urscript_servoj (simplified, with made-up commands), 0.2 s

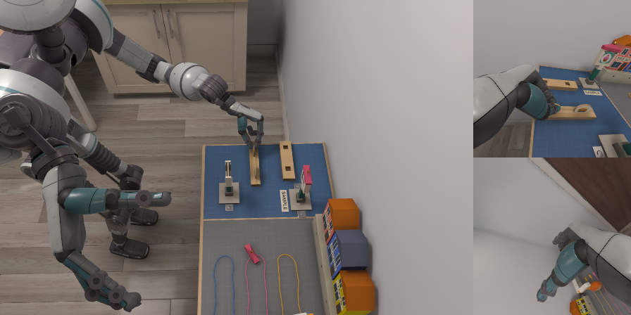R joints 50 122 -2 123 -115 75 -1, 553 -585 715, 98 -13 -15, -18 -90 -41, 119, tips 21 -14 152, 30 130 154, 6 130 155. L joints 32 30 -25 123 20 -65 74, 656 73 58, 22 -63 -74, -94 -34 1, 0, tips 21 -48 153, 25 -66 154, 9 -54 85. Torso joints 499. Base. Camera 708 -747 1220, -8 54 -84, 99 14 0
right: servoj([0.8765, 2.1316, -0.0273, 2.1506, -2.0008, 1.3157, -0.0091])
right: rq_move(0)
right: set_thumb([0.021, -0.014, 0.152])
right: set_index([0.030, 0.130, 0.154])
right: set_middle([0.006, 0.130, 0.155])
left: servoj([0.5501, 0.5153, -0.4328, 2.1483, 0.3453, -1.1398, 1.2977])
left: rq_move(255)
left: set_thumb([0.021, -0.048, 0.153])
left: set_index([0.025, -0.066, 0.154])
left: set_middle([0.009, -0.054, 0.085])
set_torso([0.499])
set_base([0.000, 0.000, 0.0000])

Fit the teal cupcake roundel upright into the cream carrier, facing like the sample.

left: set_thumb([0.023, -0.061, 0.148])
left: set_index([0.027, -0.053, 0.149])
left: set_middle([0.009, -0.054, 0.082])
set_base([0.000, 0.000, 0.0003])
